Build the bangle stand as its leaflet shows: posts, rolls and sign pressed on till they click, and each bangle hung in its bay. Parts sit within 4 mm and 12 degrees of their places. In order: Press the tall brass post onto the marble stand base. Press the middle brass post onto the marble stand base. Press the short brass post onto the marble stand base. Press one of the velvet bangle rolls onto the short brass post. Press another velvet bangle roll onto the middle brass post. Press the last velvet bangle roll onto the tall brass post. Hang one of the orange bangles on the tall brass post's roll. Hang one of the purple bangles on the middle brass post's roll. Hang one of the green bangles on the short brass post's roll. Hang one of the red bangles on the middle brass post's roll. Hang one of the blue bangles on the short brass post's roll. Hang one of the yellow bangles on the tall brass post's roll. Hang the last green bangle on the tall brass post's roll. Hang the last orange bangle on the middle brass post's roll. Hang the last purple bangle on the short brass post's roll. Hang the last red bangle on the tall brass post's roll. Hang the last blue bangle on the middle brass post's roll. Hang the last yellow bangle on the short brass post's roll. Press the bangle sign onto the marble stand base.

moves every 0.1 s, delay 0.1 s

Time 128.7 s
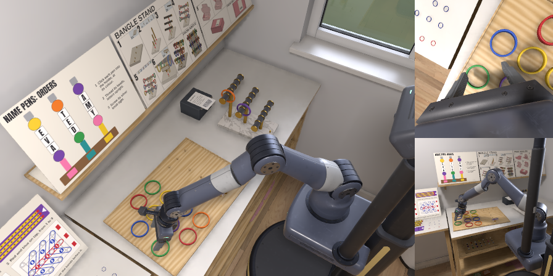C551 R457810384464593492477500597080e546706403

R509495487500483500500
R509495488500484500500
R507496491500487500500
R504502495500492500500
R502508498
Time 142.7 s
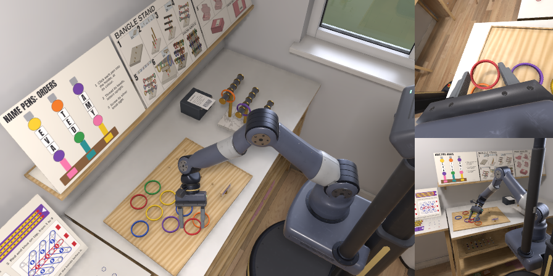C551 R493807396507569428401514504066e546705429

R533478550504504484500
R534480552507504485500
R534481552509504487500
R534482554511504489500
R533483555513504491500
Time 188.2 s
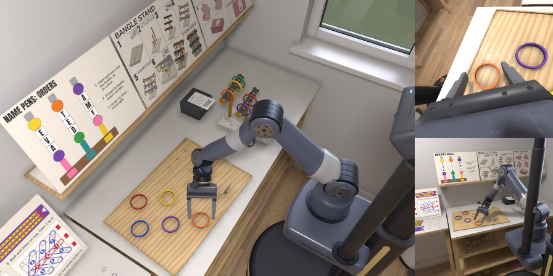C551 R499813405499571429400500502079e549703435

R501508500
hold
R501500500
R501499500500500500481
hold
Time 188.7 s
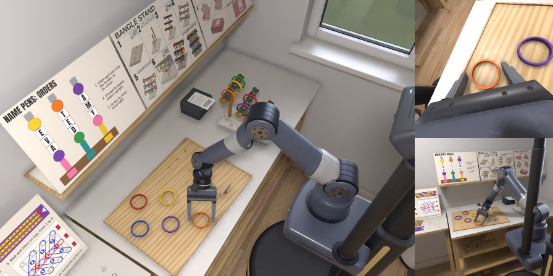C551 R499817405499571429400500502079e547706436

hold
hold
hold
R501499501500500501491
hold
hold
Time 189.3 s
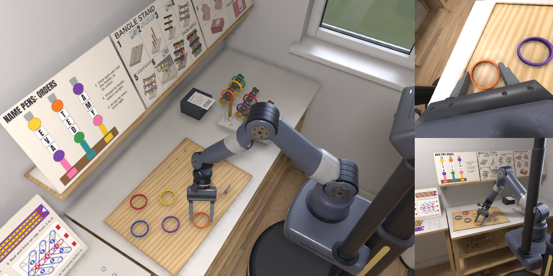C551 R499817405499571429400500502066e547706436

hold
R502490500499500499500
R505479501498501498500
R515470506494505494500
R525465513488509490500
R533463523484514486500
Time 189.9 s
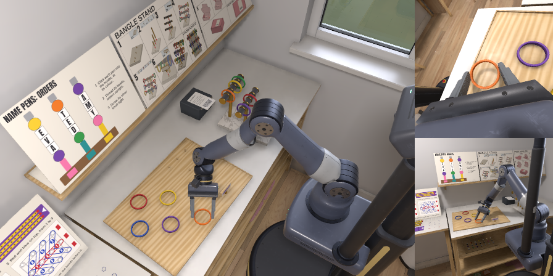C551 R502810406499568427400504505066e551701437

R538465530482516484500
R539467537481518485500
R538470543482519486500
R536473546483518487500
R534476548484518488500
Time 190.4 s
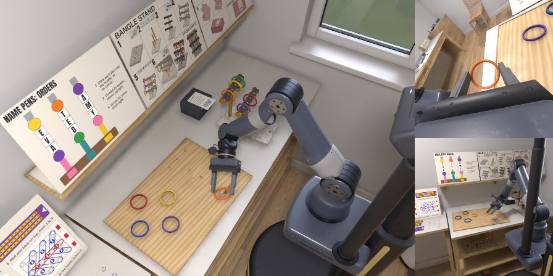C551 R521791424488543411411535529066e566694452

R533479552485519488500
R533481554486520489500
R532483555487520490500
R530484555488519490500
R529486556488519490500
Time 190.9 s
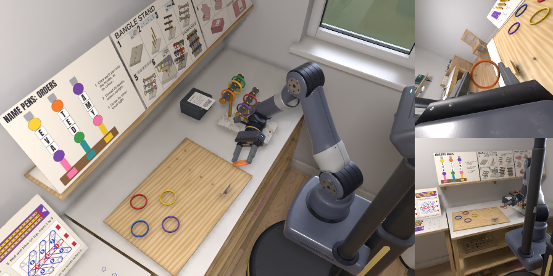C551 R538780452461524411435562545066e585692469

R529487557488519491500
R529489559489519491500
R528490560490519491500
R527490560490520491500
R527491561489520491500
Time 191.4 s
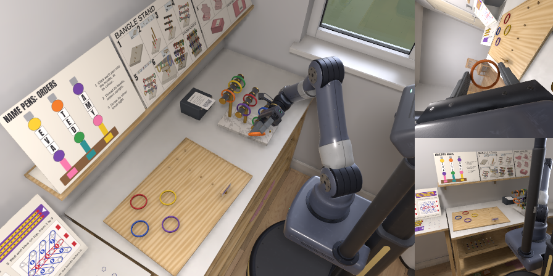C551 R553773483435515426465581547066e604694480

R526493561489519491500
R524494563488520490500
R523496564487520489500
R521498565487520489500
R517502566486519488500
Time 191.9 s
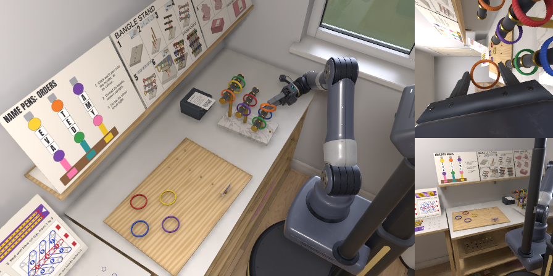C551 R567769517415516450497594535066e618699487

R513506567484519487500
R504512565482517486500
R494519561480515486500
R480526548480510488500
R471529531482505491500
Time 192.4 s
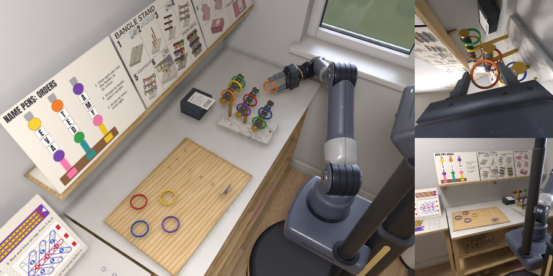C551 R571776554408527471530595496066e621718499

R473523513488502494500
R480514501493501497500
R489505496
R496501497499500499500
hold
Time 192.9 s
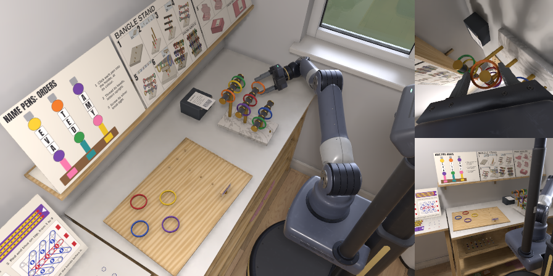C551 R561784559410529469536591480066e617726503

R500500499
hold
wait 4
R499499498
hold
hold
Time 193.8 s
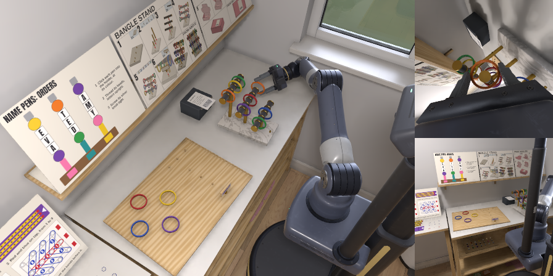C551 R560785559410530468537591480066e616726503

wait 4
R497500492
R493500485
R489500480
R488501478
R492505484
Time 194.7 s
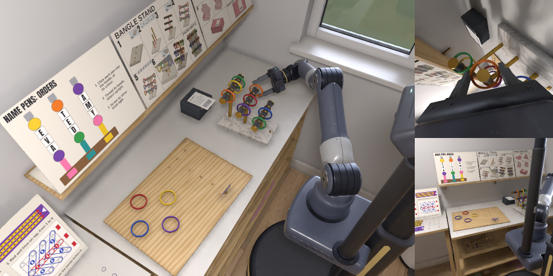C551 R557785553410530469537591480066e615721501

R496507492500500500510
R499505497
hold
hold
hold
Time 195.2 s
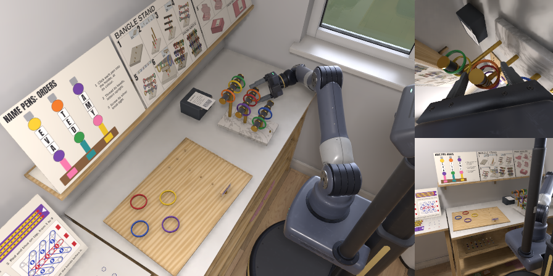C551 R555787549410530469537591479076e613719500

hold
hold
hold
R508496501501500500500
R517492503501500499500
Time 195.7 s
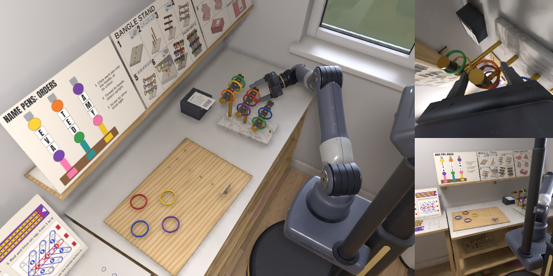C551 R555787549410530469537591479076e613719500

R522485501503501497500
R522479495506501496503
R515475480511498496500
R506474464516494496500
R493479450518488499500
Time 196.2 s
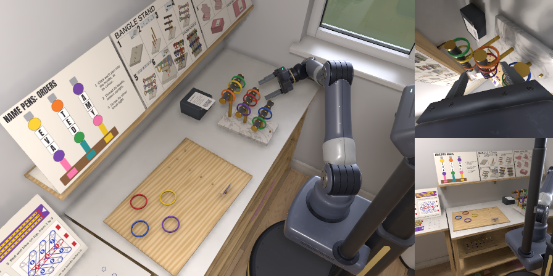C551 R565777545412539472542590492079e618708494

R484487443518482503500
R477494441517479506500
R474498441515478507500
R472502441514477508500
R470505442514476509500
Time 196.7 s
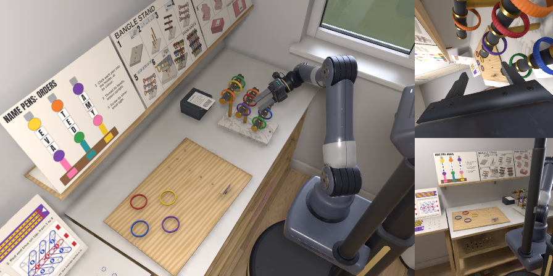C551 R555773514421543457530589534079e612691478

R470507444513476509500
R469508444512476509500
R469510445512476509500
R469511445512476509500
R469511446512476509500
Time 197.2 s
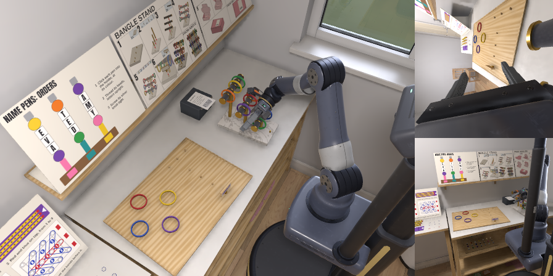C551 R538777484438544435493580560079e599688471

R469511448511477509500
R469511448511478509500
R468512449511478509500
R467513451511479510500
R466514452511479510500
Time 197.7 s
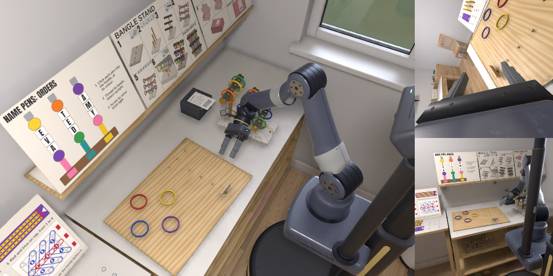C551 R521784455461550423453561564079e582688462

R466514452511480510500
R465515453511481511500
R464515455510482511500
R463515456510483511500
R462516456510484512500
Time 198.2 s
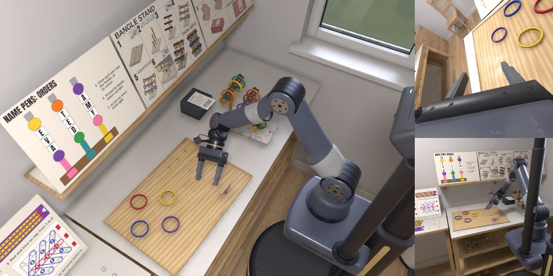C551 R501792430479560423421537550079e565693450

R460517458510485512500
R458518459509486512500
R458519461508487512500
R461518466507489512500
R465517472505492511500
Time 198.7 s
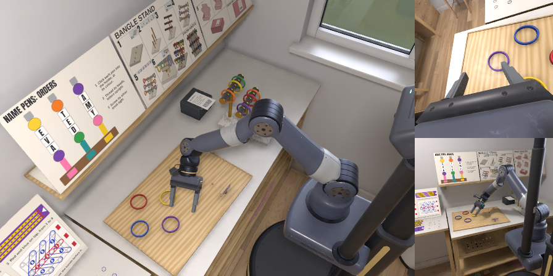C551 R479803407486569429405511529079e550703436

R475516482503496508500
R486514491502498504500
R495508498
hold
hold
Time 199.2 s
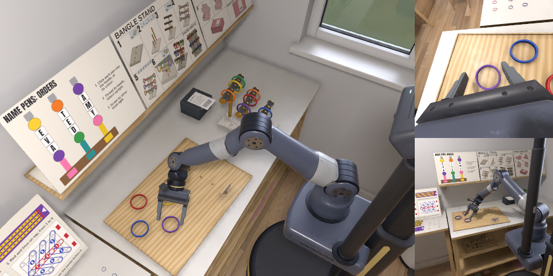C551 R470810400485571431402501522079e542712431

R501499501
hold
hold
R501499500500500501500
hold
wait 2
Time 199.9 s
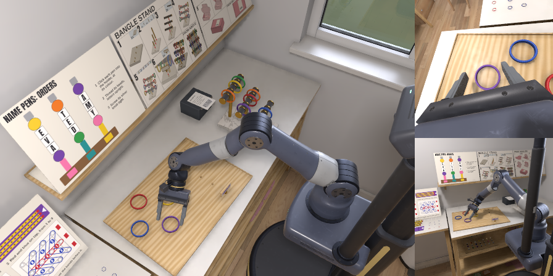C551 R470810400484571431403500522079e542712431

hold
R502498502
hold
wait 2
R501507501
R501514501
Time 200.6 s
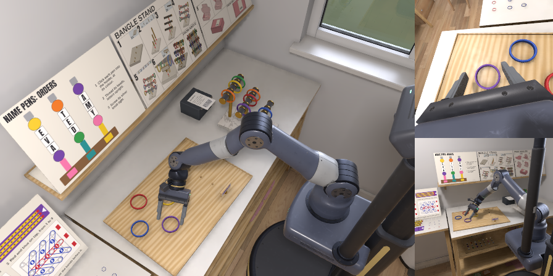C551 R470810400484571431403500522079e542711431

R501517501
R501515501
R501508501
hold
hold
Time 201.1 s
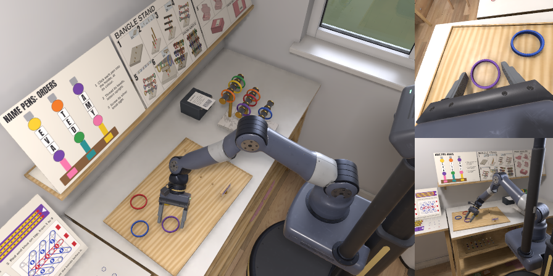C551 R470817401484571431403500522079e540716431

R501499500500500500481
R501499500
hold
hold
hold
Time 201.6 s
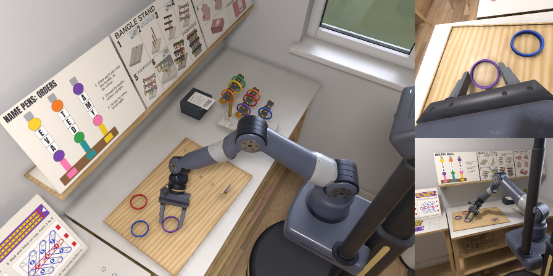C551 R470817401484571431403500522067e540716431

hold
R503489502500501500490
R506479505500502499500
R516472515500505495500
R528471527499510490500
R537471536498514488500
R542473541497516487500
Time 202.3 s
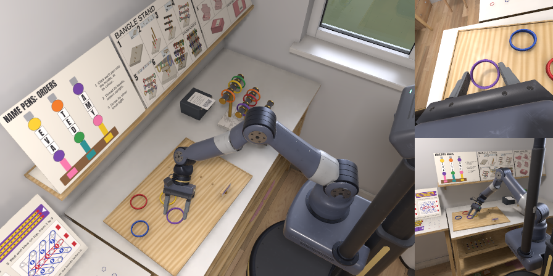C551 R476807407483572433405507531067e547706434

R544476542496517487500
R544478543495518487500
R544480544493519488500
R544481544492519490500
R544483544492519491500
